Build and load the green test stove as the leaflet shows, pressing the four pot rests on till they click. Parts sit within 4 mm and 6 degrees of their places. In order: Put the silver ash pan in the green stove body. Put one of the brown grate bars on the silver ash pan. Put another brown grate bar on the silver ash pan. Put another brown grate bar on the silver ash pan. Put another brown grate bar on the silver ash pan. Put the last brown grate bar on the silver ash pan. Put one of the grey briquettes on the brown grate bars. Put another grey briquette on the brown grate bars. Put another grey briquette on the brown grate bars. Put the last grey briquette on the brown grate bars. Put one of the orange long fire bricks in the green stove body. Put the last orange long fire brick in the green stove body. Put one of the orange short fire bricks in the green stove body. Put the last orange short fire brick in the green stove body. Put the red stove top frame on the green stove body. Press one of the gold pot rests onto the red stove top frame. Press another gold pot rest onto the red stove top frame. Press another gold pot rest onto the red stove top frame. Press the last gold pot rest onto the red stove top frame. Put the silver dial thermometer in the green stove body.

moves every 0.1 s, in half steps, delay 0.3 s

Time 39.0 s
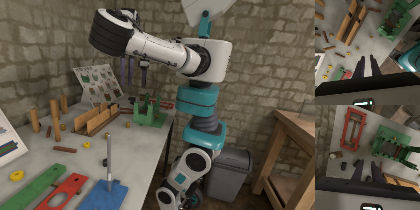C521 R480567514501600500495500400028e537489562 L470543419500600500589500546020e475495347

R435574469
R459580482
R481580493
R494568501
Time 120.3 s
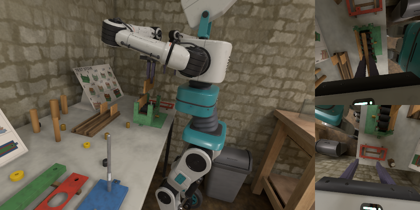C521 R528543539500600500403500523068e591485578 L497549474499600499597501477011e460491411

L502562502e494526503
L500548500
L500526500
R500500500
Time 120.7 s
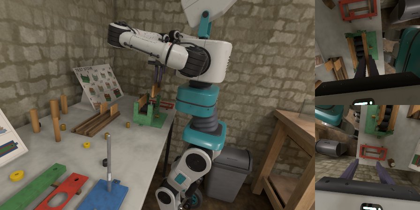C521 R528543539500600500403500523068e591484578 L506555479499600499597500477011e461493419

hold
hold
L500500502
L500504502
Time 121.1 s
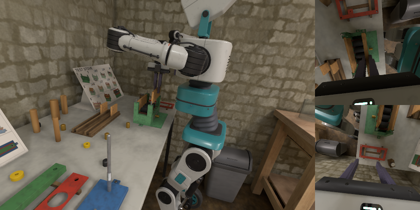C521 R528543539500600500403500523068e591484578 L506564479500600499597500477011e461497419

L500510500
L500518500500502498500
L500532500
L500544500500500500500
L500556500
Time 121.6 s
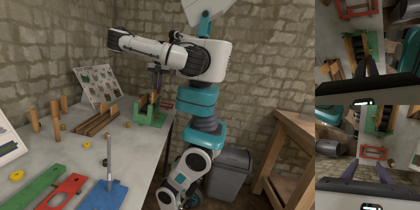C521 R527543539500600500403500523068e591484578 L506565479500600499597500477011e461497419

L500562500
L500548500
L500526500
L500510500
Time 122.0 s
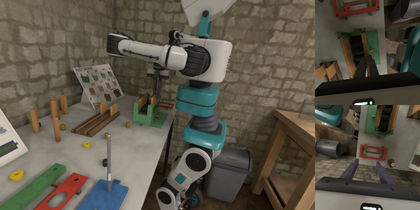C521 R527543539500600500403500523068e591484578 L506575479500600499597499476011e460503420

L500502500
hold
hold
L500500500500500500511
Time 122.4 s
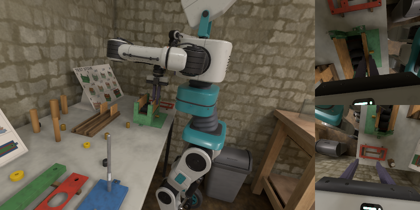C521 R527543539500600500403500523068e591484578 L506583479500600499597500476011e460507420

hold
hold
hold
hold
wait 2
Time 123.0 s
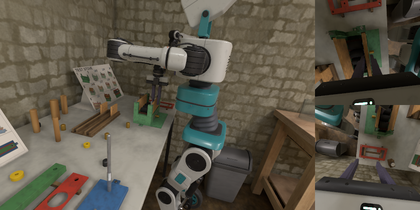C521 R527543539500600500403500523068e591484578 L506583479500600499597500476022e460507420

hold
hold
L500474500
L500450500
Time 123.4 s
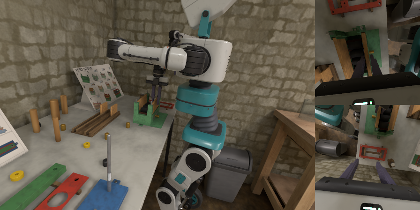C521 R527543539500600500403500523068e591484578 L506583479500600499597500476022e460507420

L498440500
L492444499
L467462499
L443482498
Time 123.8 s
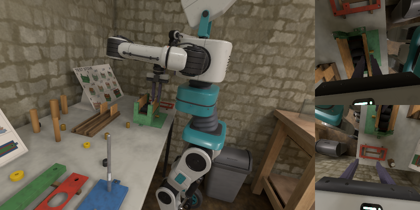C521 R527543539500600500403500523068e591484578 L506577479500600500597500476022e460504420

L419498497
L403506498500500500503
L396510496
L396512494500498502504
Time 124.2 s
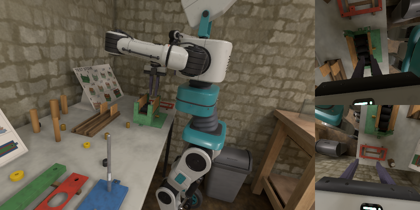C521 R528543539500600500403500523068e591484578 L499569479500600500597500476022e459500415

L396512496
L396510496
L396510496
L396512496
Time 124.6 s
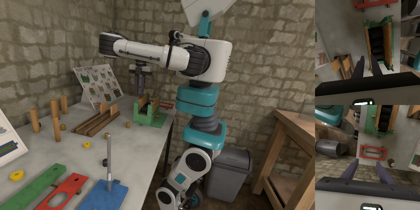C521 R527543539500600500403500523068e591484578 L477571478501600500597499477026e457503406

L396510496
L396510496500500502503
L398512496
L405514497
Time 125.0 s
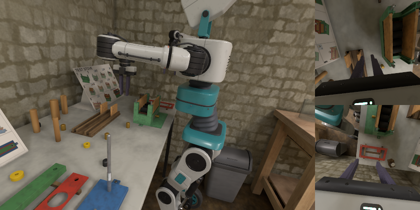C521 R527543539500600500403500523068e591484578 L457573477501600500597499477026e457505402

L429524500
L456534500
L480540503
L494538503
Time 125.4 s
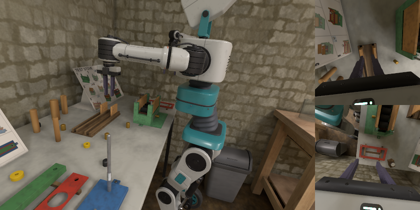C521 R527543539500600500403500523068e591484578 L432576476501600499597499477029e457507406

L500524502
hold
hold
hold
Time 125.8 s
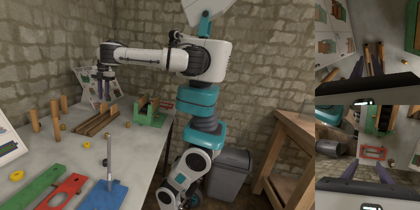C521 R527543539500600500403500523068e591484578 L426584476500600499597500477029e457511408

L500522500502498500500
L502546500502496500500
L502552500
L500544502
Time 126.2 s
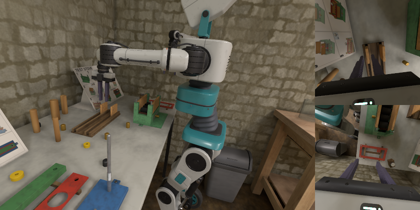C521 R527543539500600500403500523068e591484578 L426585476500600500597500477029e457511408

L500524502
L500508500
hold
L500500498500500500471
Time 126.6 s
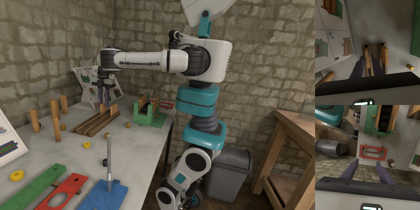C521 R527543539500600500403500523068e591484578 L426595476500600500598500479029e458516408

hold
hold
hold
hold
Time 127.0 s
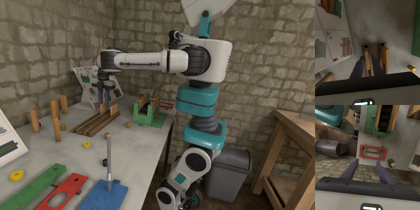C521 R527543539500600500403500523068e591484578 L426596476500600500598500479029e458517408

hold
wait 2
L500474500
L500446500e496466499
L500420502
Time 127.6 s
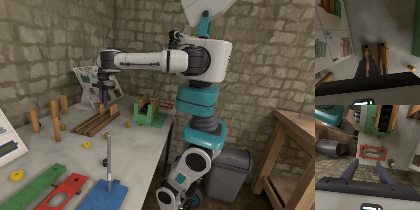C521 R527543539500600500403500523068e591484578 L426596476500600500598500479011e458517408

L504406499500498500500
L516406496500490500500
L529416490500480500500
L540436486500470498500
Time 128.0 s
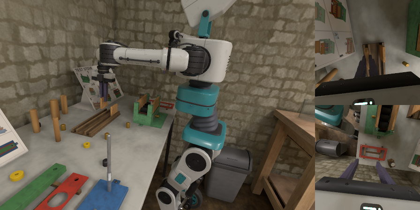C521 R527543539500600500403500523068e591484578 L426583476500600501598500479011e457511407

L548454485500466498500
L552470485500464498500
L552476483500464500500
L552480483500464500500
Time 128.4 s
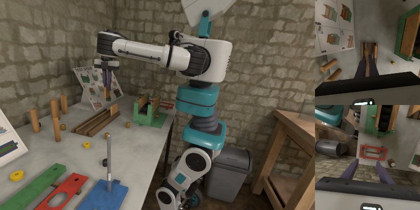C521 R528543539500600500403500523068e591484578 L433566474500600501600500496011e457502403

L552484485500462498500
L550486485500462498500
L550486485500464498500
L552488483500464498500
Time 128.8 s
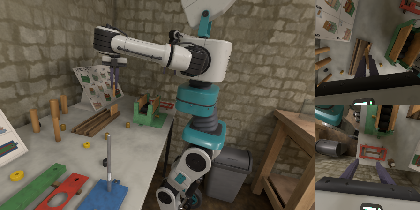C521 R528543539500600500403500523068e591484578 L445561470499600501597501524011e457499396

L552488483498464498500
L550486483498464500500
L552486485500462500500e504482487
L552488485500462498500e504482487
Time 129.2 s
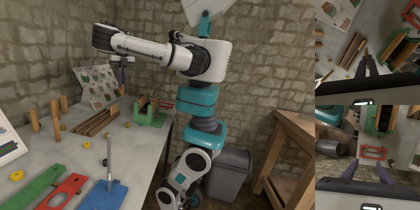C521 R527543539500600500403500523068e591484578 L456558466500600501587500550011e457497391

L550488483500464498500e505484489
L550486485500464500500
L552486485500464500500
L552488485500464498500
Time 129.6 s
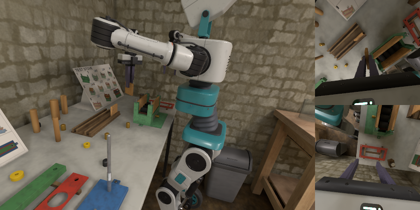C521 R528543539500600500403500523068e591484578 L468556463499600500569500572011e458493389

L552490483500462498500
L550496483500462500500
L548506485500466500500
L537524489500474498500
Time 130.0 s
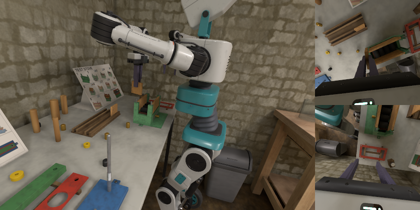C521 R527543539500600500403500523068e591484578 L479553459499600500547500588011e459490387

L523542493500484498500
L510550497
L504544499500498500500
L500526500
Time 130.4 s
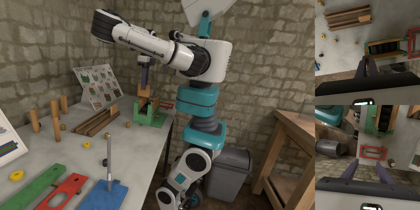C521 R528543539500600500403500523068e591484578 L488556456499600500525500597011e459488387

hold
hold
hold
L500502500
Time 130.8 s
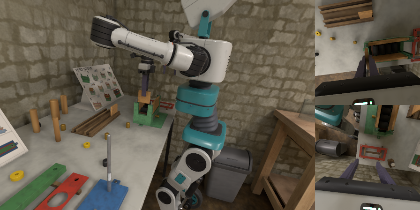C521 R527543539500600500403500523068e591484578 L489564456499600500523500597011e458493388

L498506498
L500512498
L500518500
L500532500
L500546500e496518503
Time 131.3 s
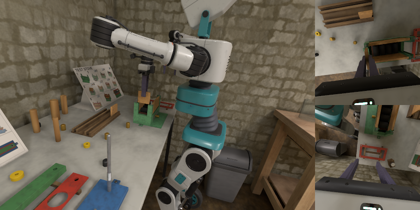C521 R527543539500600500403500523068e591484578 L489565456499600500523500597011e458493387

L500558500e494524503
L500562502e495530507
L500550500
L500530500
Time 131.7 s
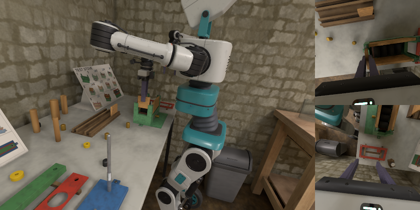C521 R527543539500600500403500523068e591484578 L489573456499600500523500597011e458496388

hold
L500502500
hold
hold
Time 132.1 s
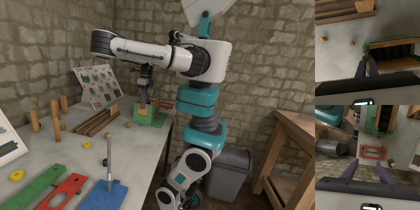C521 R527543539500600500403500523068e591485578 L489583456500600500523500597011e457502389

L500500500500500500511
hold
hold
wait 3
L500476500
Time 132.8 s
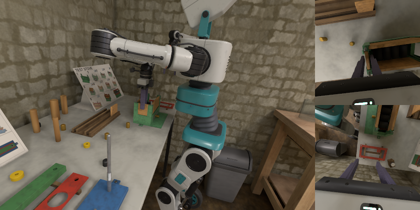C521 R528543539500600500403500523068e591485578 L489583456500600500523500597022e457502389

R498502498 L500450500
R482506486498500500500 L500430500
R464514471 L497422496500504500500
R443522454496500501500 L489428481500516498500
R427526444494500503500e417468481 L483442466500526498500
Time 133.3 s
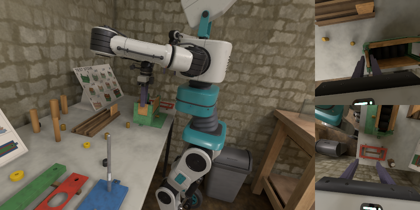C521 R527543539500600500403500523068e591484578 L489577456499600500523500597022e457499389

R423528440494500503500 L478458459500532500500
R423530438494500503500 L478468459500536500500
R423532438494500503500 L478476459498536500500
R423530438494500503500 L478478457498536500500
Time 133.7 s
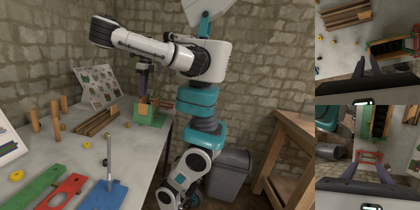C521 R516548530500600497403501523068e576479576 L487562452500600501534499594022e459493382

R421530438492500503500e416500459 L478478457500536500500
R421530438492500503500 L478476457500534500500
R423530438494500503500 L478478457498534500500
R423530438494500503500 L478478459498536500500
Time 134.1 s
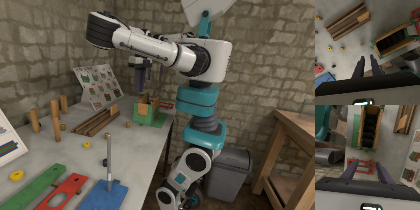C521 R499554516499600494403501523068e556477569 L482556442500600501558500581022e462493370

R421530438494500503500 L478478459498536500500
R421528438495500505500 L478478457500536500500e526500458
R421528438495500505500 L478478457500536500500
R421530440494500503500 L480478458498534500500
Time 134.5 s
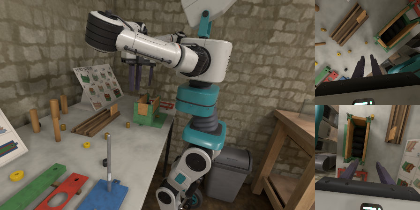C521 R482561502499599489403501523068e538480558 L477551433500600501578500563022e467495359

R421530440494502503500 L481480464498530500500
R421530440494502503500 L484484470500526500500
R421530440495500505500 L492492483500514500500
R425532444495500505500 L497498494
